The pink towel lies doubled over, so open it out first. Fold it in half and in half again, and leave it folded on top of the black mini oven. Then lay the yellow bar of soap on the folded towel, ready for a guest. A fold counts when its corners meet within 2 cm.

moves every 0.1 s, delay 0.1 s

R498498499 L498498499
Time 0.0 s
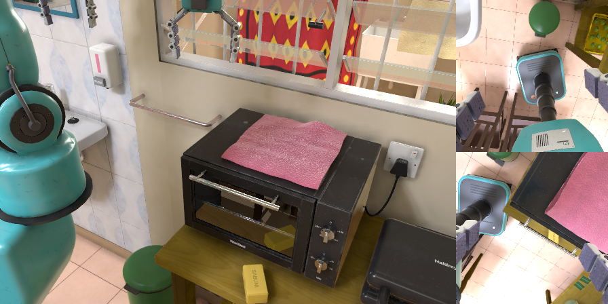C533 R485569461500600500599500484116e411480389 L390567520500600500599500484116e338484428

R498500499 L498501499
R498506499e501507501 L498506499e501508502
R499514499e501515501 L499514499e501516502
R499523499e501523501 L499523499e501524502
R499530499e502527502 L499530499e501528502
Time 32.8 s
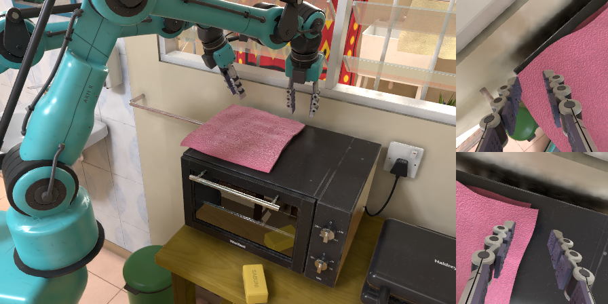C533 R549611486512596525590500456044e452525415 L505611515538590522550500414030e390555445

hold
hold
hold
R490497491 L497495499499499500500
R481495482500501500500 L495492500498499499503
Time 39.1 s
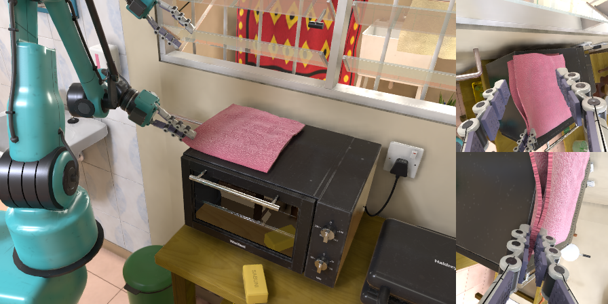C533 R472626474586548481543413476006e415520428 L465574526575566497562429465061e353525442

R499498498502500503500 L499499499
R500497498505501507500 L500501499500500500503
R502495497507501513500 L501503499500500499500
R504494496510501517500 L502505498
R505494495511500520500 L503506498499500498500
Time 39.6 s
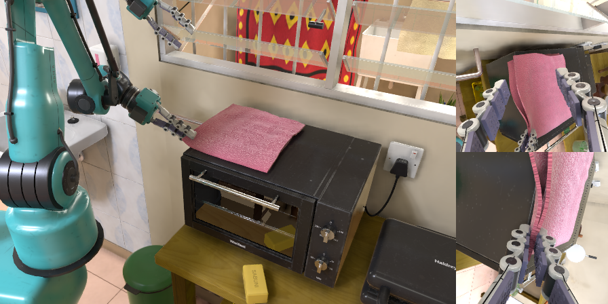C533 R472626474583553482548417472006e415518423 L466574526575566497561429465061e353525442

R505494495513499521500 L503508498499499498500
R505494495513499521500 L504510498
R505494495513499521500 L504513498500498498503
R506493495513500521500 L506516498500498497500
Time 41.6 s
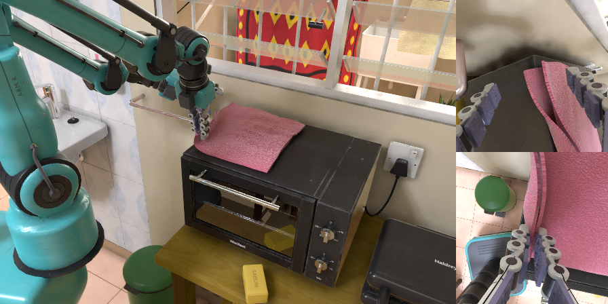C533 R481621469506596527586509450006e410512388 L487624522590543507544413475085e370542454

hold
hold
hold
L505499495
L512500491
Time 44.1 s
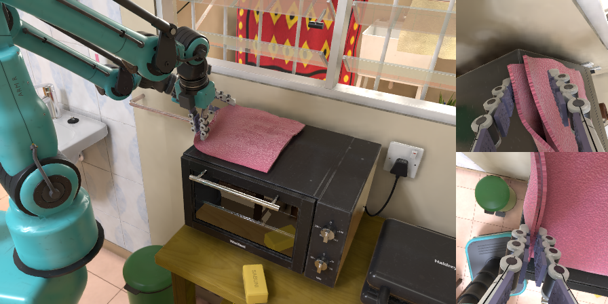C533 R481621469506596527586509450006e410512388 L497625517590543506543413475042e375545452

hold
hold
L498498500500500500479
hold
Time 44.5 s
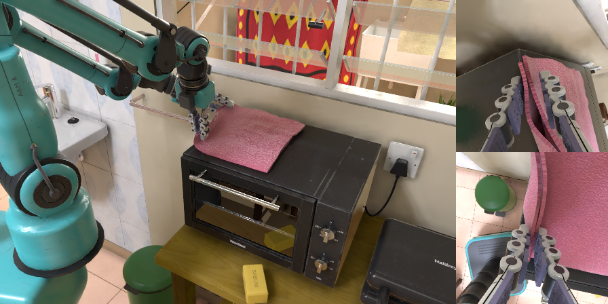C533 R481621469506596527586509450006e410512388 L497625517590543506543413475017e375545452

hold
hold
R499499499 L498499500
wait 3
R501492498 L503489496501500502500
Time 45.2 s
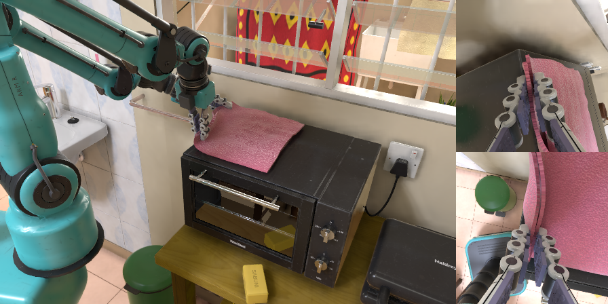C533 R481621469506596527586509451006e410512388 L497625517590543506543413476006e375545452

R504485496501499502500 L508479492502500504500
R510475492502499503500 L517466485504499506500
R517468488503499505500 L524457480505499508500
R526462482504499506500 L531453476505498508500
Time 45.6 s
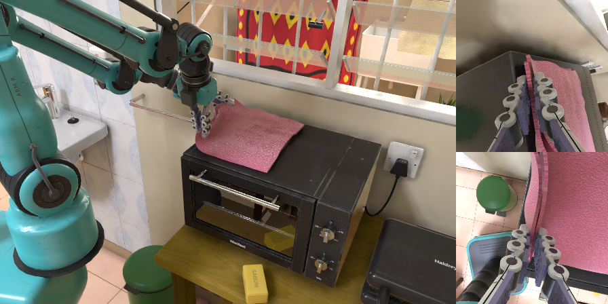C533 R482617468504596527587510451005e409512387 L499621515589546507546415474006e375542449

R534461477504499506500 L535454475505498509500
R542469473504498506500 L540463473506498509500
R548479469504498507500 L543474471507499511500
R552493467504498507500 L545487470507498512500
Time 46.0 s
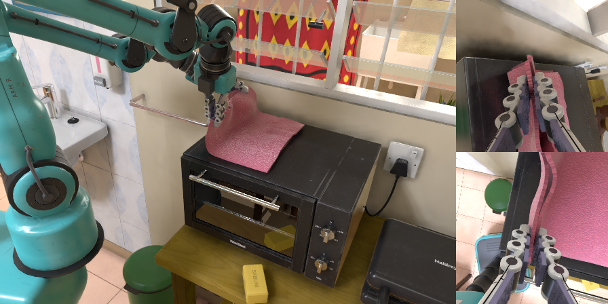C533 R492606462497595531586518453005e409512388 L510607508583554511555422471006e376538442

R553504466504498508500 L546498470508498513500
R550515468504498508500 L543508471508498513500
R544522471504498507500 L538515474507498512500
R534523477503499506500 L529518479505498509500
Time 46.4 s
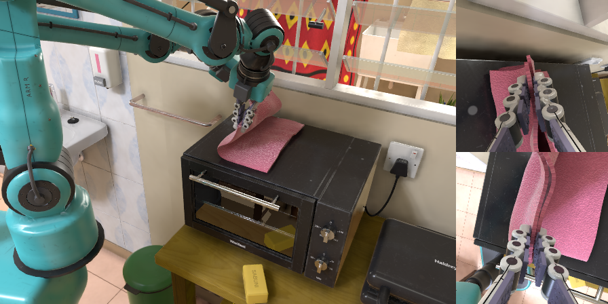C533 R509606452488593536585528456005e422513394 L524606499575564517566433466006e385544438

R523521483502499504500 L519518485504499507500
R512513490 L509512491
R504506495
hold
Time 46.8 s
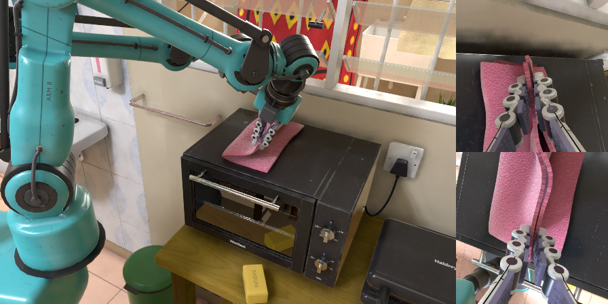C533 R518614446482591538584534458005e435515397 L533612494568570522572441464006e392551436

L499499499
hold
hold
L499498499
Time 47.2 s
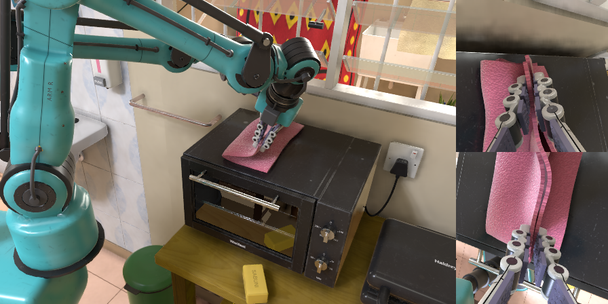C533 R519614446483591538584534458005e436515397 L533612493568570522572441464006e393552436

hold
R499498498 L499498498
R503501496 L503502496501500502500
R508505493 L507506494
R510509493500501501500 L509510492502500503500
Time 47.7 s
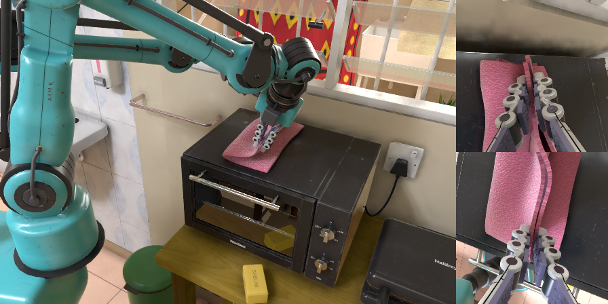C533 R519614446483591538584534458005e436515397 L533613493568570522572441463006e393553436

R510511493 L509513493
R506512495 L506513494
R503511496500500500510 L502511497500500501510
R500507498 L500508498
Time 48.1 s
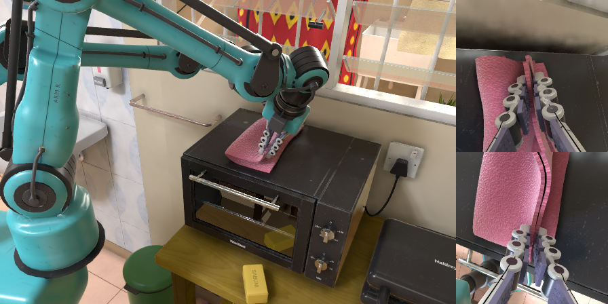C533 R522618444482591538584535457005e441517397 L537616491566571523573444462006e396557435

hold
hold
R500498499500500499507 L500500499500500500503
R502497498 L505498497
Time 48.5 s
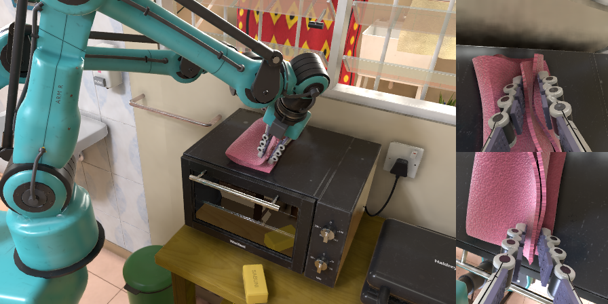C533 R523620444482591538584535457015e442517398 L537619491566572523574444463016e397558435

R506495496500500499509 L511496494500500500505
R509493495500500500500 L516493491
R510489493500500500514 L516490489500500500511
R506481489 L511482488
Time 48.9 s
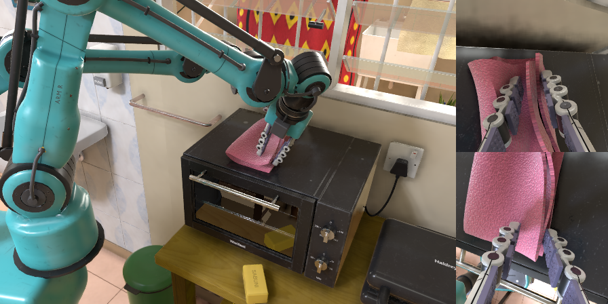C533 R524620443483591538584534457031e443517397 L540618490566572523574444463024e399562435

R501473485500500500511 L502474488500500500512
R496464481 L492466489
R495460479500500500504 L485462491500500499505
R495464481 L482466494
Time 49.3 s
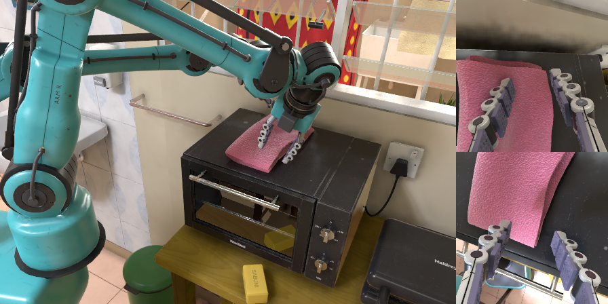C533 R526613439482591538584534457053e440517396 L542612487565572523574444463046e400562434

R497472485 L484473497
R498482491 L489484499
hold
L497496499
